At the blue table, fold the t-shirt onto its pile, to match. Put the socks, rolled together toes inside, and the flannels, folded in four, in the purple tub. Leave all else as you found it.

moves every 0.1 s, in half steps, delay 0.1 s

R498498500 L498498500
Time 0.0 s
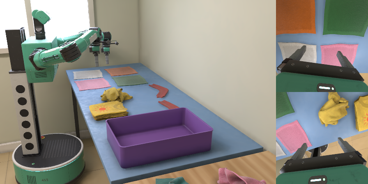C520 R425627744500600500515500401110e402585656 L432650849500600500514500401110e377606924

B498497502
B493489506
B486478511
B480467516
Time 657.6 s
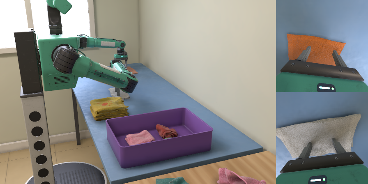C520 R460684747500600500522500402063e482633657 L460673877500600500406500467078e382601826

R499504498500500500500
R499504498500500500490
R499502498500500500490
R499504498500500500503
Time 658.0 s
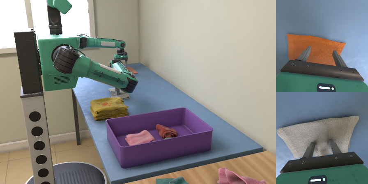C520 R460684747501600500522500402053e482633657 L460673877500600500406500467078e382601826

hold
R499504496500500500490
R499502496500500500490
hold
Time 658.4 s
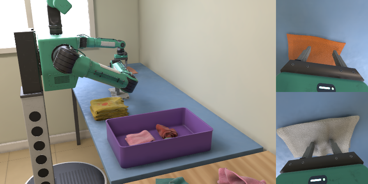C520 R460684747500600500522500403046e482634657 L460673877500600500406500467078e382601826

R499504498
R499504498500500500491
hold
hold
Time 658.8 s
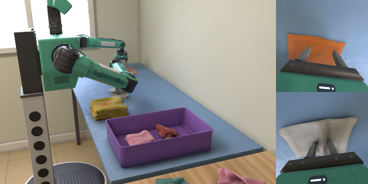C520 R460684747500600500522500403038e482634657 L460673877500600500406500467078e382601826

R501504496500500500503
R501504496500500500492
R499504496500500500490
hold
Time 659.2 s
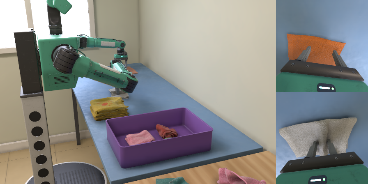C520 R460684747500600500522500403031e482634657 L460673877500600500406500467078e382601826

hold
R499504498500500500490
R499504498500500500490
R499504498500500500490
R499504496500500500503
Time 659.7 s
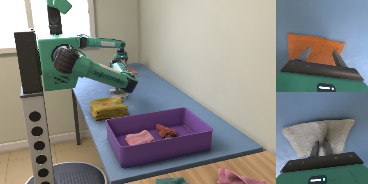C520 R460684747500600501522500403022e482634657 L460673877500600500406500467078e382601826

R499504496500500500492
R499504498500502500490
hold
hold
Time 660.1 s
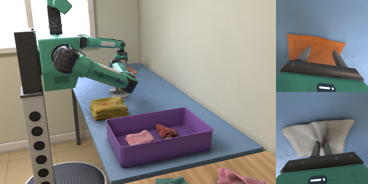C520 R460684747500600501522501402016e482634657 L460673877500600500406500467078e382601826

R499504498498500500492
hold
R499504496500500500500
hold
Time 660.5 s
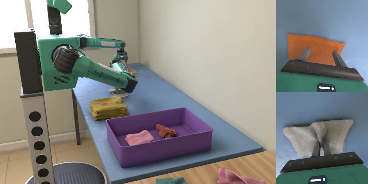C520 R460684747500600500522500402012e482634657 L460673877500600500406500467078e382601826

R501504496500500500494
R501504496500500500494
hold
hold
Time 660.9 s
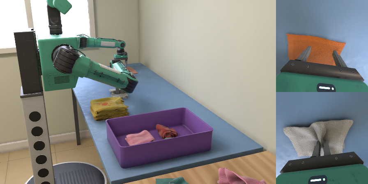C520 R460684747500600501522501403011e482634657 L460673877500600500406500467078e382601826

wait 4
R499486498
R499472496498500500500
R499460496
R500450498
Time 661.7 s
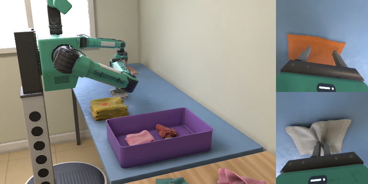C520 R460680746500600500522500403011e483632657 L460673877499600500406500467078e382601826

R500442498
R499438498e509468514
R499436498498502500500e520446513
R501434496e522436511
